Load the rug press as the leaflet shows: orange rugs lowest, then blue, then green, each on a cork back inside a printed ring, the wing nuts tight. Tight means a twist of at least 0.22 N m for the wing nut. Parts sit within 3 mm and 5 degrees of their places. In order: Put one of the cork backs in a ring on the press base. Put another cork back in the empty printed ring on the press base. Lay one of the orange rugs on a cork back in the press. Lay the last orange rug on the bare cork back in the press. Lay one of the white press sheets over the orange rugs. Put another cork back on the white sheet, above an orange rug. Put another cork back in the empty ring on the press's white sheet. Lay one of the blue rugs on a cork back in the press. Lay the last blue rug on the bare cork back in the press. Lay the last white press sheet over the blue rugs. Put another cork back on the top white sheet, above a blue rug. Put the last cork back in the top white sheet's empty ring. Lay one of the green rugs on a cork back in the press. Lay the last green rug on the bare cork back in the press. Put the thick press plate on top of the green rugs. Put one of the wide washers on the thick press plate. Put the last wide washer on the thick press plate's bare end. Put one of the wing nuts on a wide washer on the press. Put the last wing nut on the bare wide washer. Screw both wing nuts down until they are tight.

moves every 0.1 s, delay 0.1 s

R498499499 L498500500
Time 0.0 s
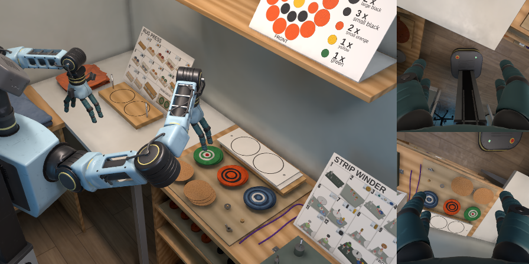C539 R499731529500600500412500548112t519434631i519566631m481566631r481434631e479695457 L399750589500600500587500452112t519566631i519434631m481434631r481566631e324707604

R498502499 L498502499
R498508499e500508501 L499508499e501509500
R499517500e500517501 L499517499e501518500
R499526500e500525501 L499526500e500526500
R499531500e501529500 L499532500e500530501
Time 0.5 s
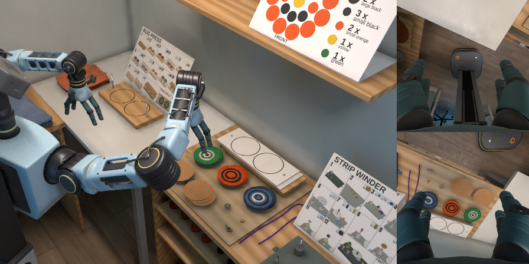C539 R499736529500600500412500548112t519434631i519566631m481566631r481434631e479700457 L399756589500600500587500451112t519566631i519434631m481434631r481566631e325712604

R498529499e501527500 L498530500e500528501
R498525499e500525500 L498526499e500526500
R498524499e500524501 L498524499e500525500
R498522499e499523501 L498522499e501525500
R499516499e498519502 L499516500e501521499
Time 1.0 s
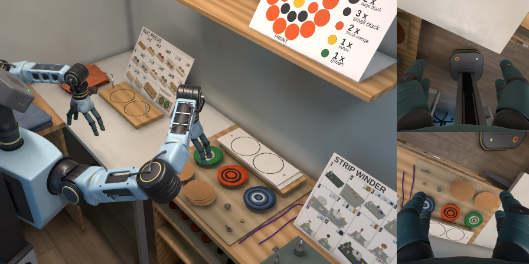C539 R498748529500600500412500548112t519434631i519566631m481566631r481434631e479711457 L399768589500600500587500451112t519566631i519434631m481434631r481566631e324724604

L499508500
hold
hold
hold
R498500500
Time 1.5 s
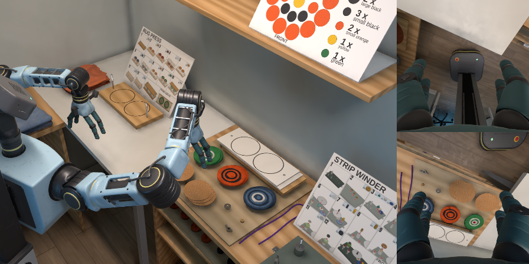C539 R499750529500600500412500548112t519434631i519566631m481566631r481434631e479714457 L399770589500600500587500451112t519566631i519434631m481434631r481566631e325727604

hold
hold
R500501497501500500500
R504503494502500501500
R509506490503500502500e501508492
R513510487504500504500e501512489
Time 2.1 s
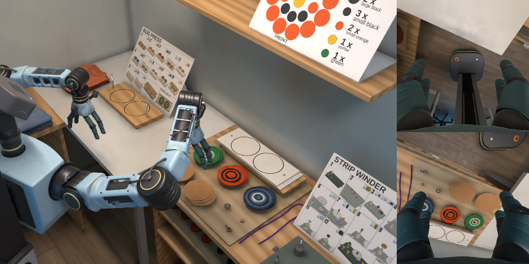C539 R500752528499600502412498548112t519434631i519566631m481566631r481434631e479717456 L399770589500600500587500451112t519566631i519434631m481434631r481566631e325727604

R515514485505500505500e501516487
R515520485506498507500e503524487
R514526488508496508500e504529488
R511533493509493509500
R506538501509490509500e507537497
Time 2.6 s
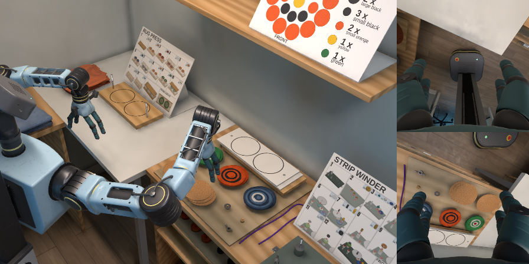C539 R507761523487598512412483544112t519434631i519566631m481566631r481434631e481728450 L399770589500600500587500451112t519566631i519434631m481434631r481566631e324726604

R500541511509486509500e510539505
R493541522509482508500e511540515
R486539534509478507500e513539524 Le501501499
R480535543508475504500e514534533
R475527550507471501500e514524541
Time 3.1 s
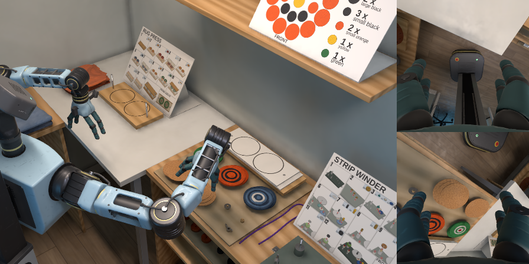C539 R504778533470593520407467515112t519434631i519566631m481566631r481434631e485744456 L399770589500600500587500451112t519566631i519434631m481434631r481566631e324727604

R472521553506469497500e512514545
R472513553505468494500e510503547
R474506550503468490500e508492548
R477499545502470487500e505484546 Le501501500
R482494539501472485500e502478542 Le501501500
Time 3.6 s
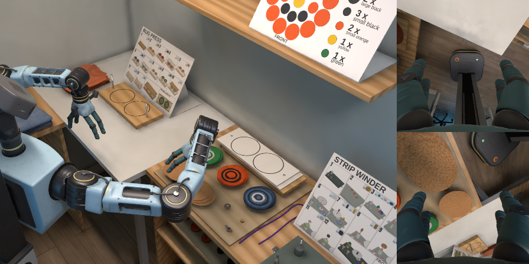C539 R494785553470595511407474472112t519434631i519566631m481566631r481434631e489747473 L399770589500600500587500451112t519566631i519434631m481434631r481566631e324726604

R488490532499475484500e499474537 Le501501500
R493488525498479484500e497473532
R498487519498483484500e496474526
R501487514498486486500e495476519
R502488509498489488500e495479514
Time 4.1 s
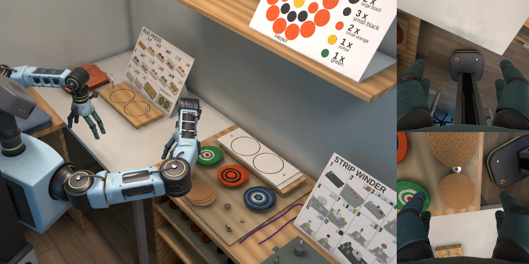C539 R491780566492600501419494441112t519434631i519566631m481566631r481434631e488734490 L399770589500600500587500451112t519566631i519434631m481434631r481566631e325726604

R502490506499493491500e496485510
R501493503e497489506
R500497501500498498500e498494503
R500498499500499499500e499498502
R499499499e500501502
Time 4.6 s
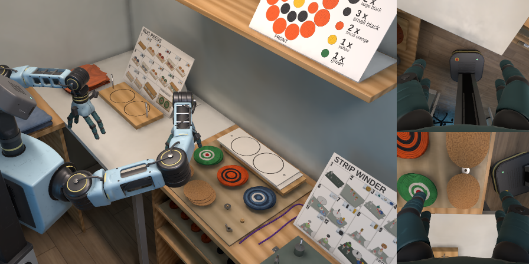C539 R492778568500600500424500436112t519434631i519566631m481566631r481434631e487730492 L399770589500600500587500451112t519566631i519434631m481434631r481566631e325727604

hold
hold
R498510499
R498522499
R498538499
